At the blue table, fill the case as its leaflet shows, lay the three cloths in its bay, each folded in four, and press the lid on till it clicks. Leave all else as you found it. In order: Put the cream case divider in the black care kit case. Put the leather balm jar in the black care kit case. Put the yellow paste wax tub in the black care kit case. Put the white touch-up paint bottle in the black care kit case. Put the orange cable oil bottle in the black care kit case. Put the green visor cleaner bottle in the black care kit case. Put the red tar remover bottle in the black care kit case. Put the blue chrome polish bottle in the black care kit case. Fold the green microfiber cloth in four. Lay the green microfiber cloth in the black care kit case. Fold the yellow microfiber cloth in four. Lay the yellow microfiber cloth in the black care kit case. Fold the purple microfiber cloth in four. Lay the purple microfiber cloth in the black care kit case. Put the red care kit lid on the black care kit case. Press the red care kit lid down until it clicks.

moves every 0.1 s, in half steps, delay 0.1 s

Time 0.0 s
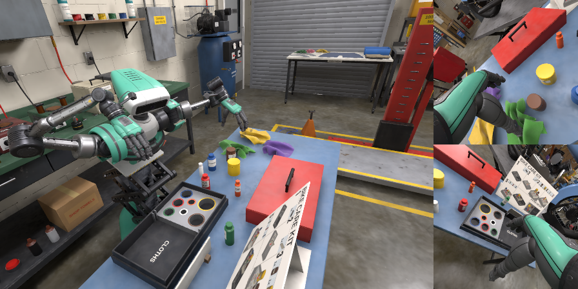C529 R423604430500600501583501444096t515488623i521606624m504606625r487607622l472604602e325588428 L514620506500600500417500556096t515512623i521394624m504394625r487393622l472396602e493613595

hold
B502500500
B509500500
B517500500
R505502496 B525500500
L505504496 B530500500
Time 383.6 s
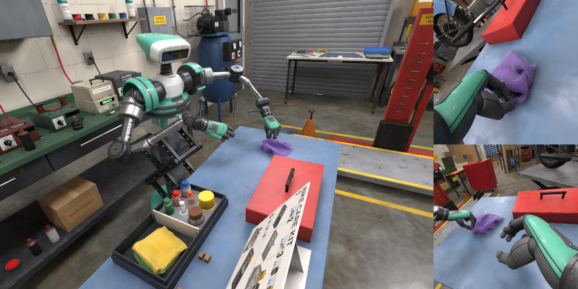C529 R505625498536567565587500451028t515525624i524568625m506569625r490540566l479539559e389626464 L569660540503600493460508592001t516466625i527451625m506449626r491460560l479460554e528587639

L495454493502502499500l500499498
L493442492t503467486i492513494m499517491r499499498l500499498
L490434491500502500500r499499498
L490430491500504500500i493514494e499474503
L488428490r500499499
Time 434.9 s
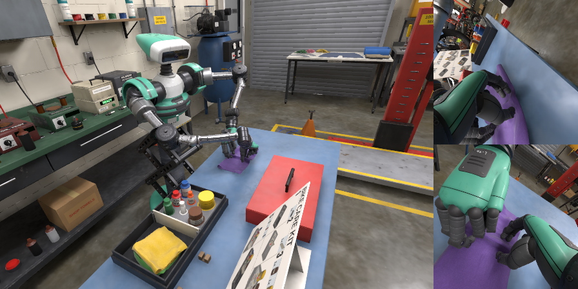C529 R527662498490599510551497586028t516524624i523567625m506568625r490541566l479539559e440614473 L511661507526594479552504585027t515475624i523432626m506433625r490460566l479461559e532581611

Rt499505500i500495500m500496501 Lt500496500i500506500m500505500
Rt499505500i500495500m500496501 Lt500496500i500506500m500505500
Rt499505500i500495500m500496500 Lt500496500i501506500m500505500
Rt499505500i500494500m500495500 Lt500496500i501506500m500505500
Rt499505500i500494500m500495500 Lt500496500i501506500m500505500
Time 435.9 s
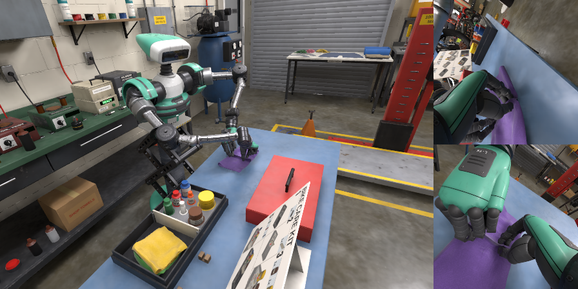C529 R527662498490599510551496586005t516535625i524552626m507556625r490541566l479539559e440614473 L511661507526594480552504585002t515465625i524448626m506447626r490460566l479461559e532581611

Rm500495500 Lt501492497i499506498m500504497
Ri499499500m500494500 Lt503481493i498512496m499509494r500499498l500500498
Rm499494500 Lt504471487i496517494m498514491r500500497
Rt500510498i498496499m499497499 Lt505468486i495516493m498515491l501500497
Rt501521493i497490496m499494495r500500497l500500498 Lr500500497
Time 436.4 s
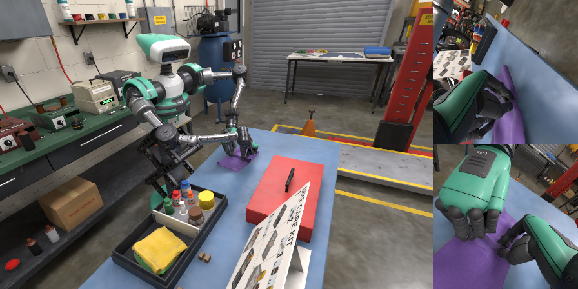C529 R528662498490599510551496586002t515532625i524549625m507550626r490541566l479539559e440614473 L511661507526594480552504585000t514464625i525451625m507449626r490459564l478461558e532581611

Rt503530488i495486493m499490492 Li494513494r500500497l501499498
Rt503531487i494485493m499488493r500500497l501500497 L503508501l501499498
Rr500500497 Lr500500497l500500498
Rr500500497l501501498 Lm498516491l500500498
Rr500500497l500500498 Lr500499497l500500498
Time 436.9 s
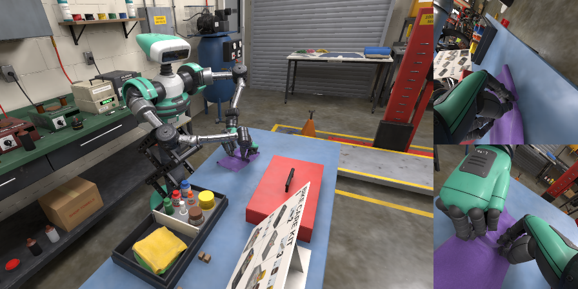C529 R527662498490599510551496586000t516535625i526548625m504549624r490541563l479540557e440614473 L511661507526594480552504585000t514464625i525452625m506449626r490460561l479460555e532581611

Rr500500497l500500498 Ll500499498
Rl500500498 Lr500499498l500499498
Rr500501497l500501498 Lt505467486i494513494
Rl500501498 Lr499499498l500499499
Rr500501498l500501498
Rr499501498 Lr499499499
Rl500501499 Lr500498499
Rr499501499
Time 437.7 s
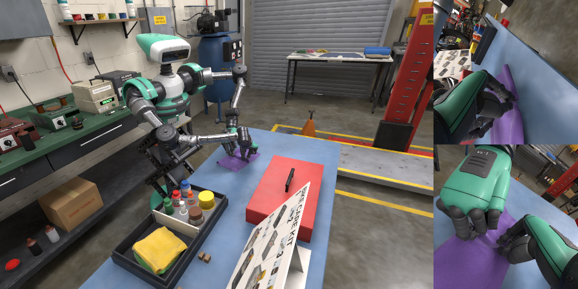C529 R527662498490599510551496586000t516535625i526548625m502548624r490542557l478541552e440614473 L511661507527594480552504585000t514464625i525453625m507449627r490458556l478458551e532581611

Rr500501499
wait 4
R502498499 L501502504e499492498
R502492499 L501496504
R502482499t502530487 L501484502
R499470498 L498472501
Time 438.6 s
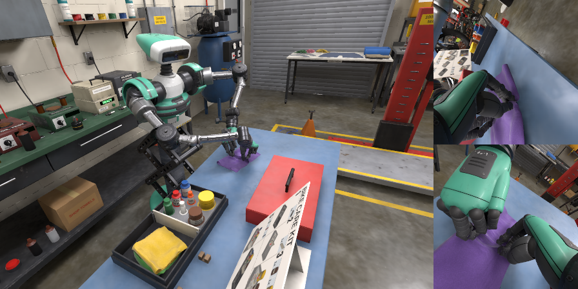C529 R528661498490599510551497586000t516535625i527548625m502548624r490543556l478542551e440613473 L511660508526594480552503585000t514464625i526453625m507449627r490457556l478458551e532580611

R499460498500498500500 L498460501
R500454500e503476490 L498454501m497517490
R501450502 L498452501
R500446500 L498450501
R500446500500498500500 L498448501e496470512
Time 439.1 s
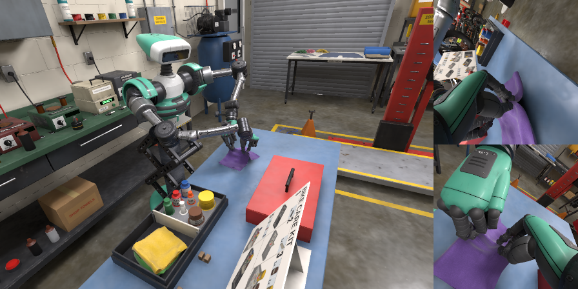C529 R527650498490599510550497586000t516535625i527548625m502548624r490543556l478542551e441609471 L511649508527594480552503585000t514464625i526453625m507449627r490457556l478458551e531575613

R500446500 L498448501
R500446500 L497450499
R499448496 L497452497
R497450492500498500500 L497452492
R496452489 L494454489
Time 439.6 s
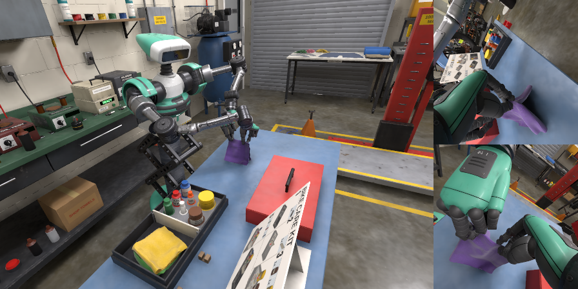C529 R527636498490599510550497587000t516535625i527548625m502548624r490543556l478542551e442604470 L511636507527594480552503585000t514464625i526453625m507449627r490457556l478458551e530569615

R494454483 L492456484500498500500
R492456477 L491456480e492474484
R488458473500498500500 L487460477500498500500
R487458471 L485462471500498500500
R488460468 L486462469500498500500
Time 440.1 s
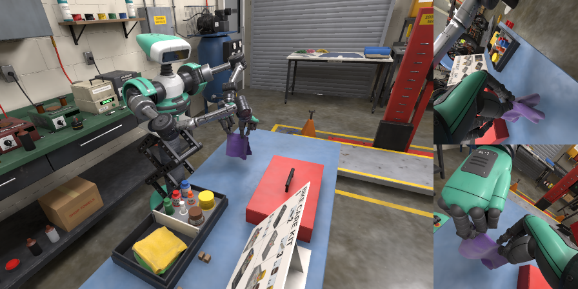C529 R525625492490599510549496587000t516535625i527548625m502548624r490543556l478542551e441599468 L509624502527594481551503586000t514464625i526453625m507449627r490457556l478458551e529563612

R486462469 L485462469
R486460467500498500500 L484462468500498500500
R486460467e495472493 L484462468500496500500
R486462469e495472493 L485462469
R487464471 L485464471
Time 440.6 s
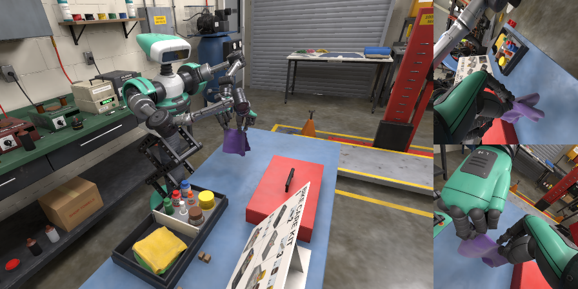C529 R522615484490599510548496588000t516535625i527548625m502548624r490543556l478542551e440594466 L505614493527594481549503587000t514464625i526453625m507449627r490457556l478458551e526559604

R490470474500498500500 L488472474500498500500
R492474477 L492476477
R494480483 L493484486
R496486489 L495488491
hold
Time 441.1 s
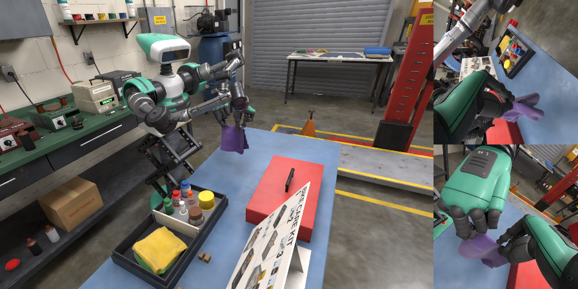C529 R519608478490599510547496588000t516535625i527548625m502548624r490543556l478542551e439589465 L503608487527594482548503588000t514464625i526453625m507449627r490457556l478458551e524556597

R499496498
L500498500
hold
hold
hold
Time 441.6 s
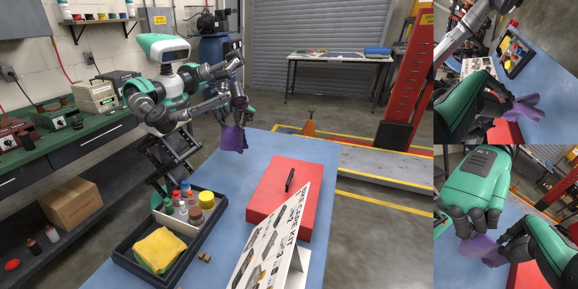C529 R519608478490599510547496588000t516535625i527548625m502548624r490543556l478542551e439589465 L502607487527594482548503588000t514464625i526453625m507449627r490457556l478458551e524556597

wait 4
B500499500
B500494500
B501486500
B502478500
B502470500
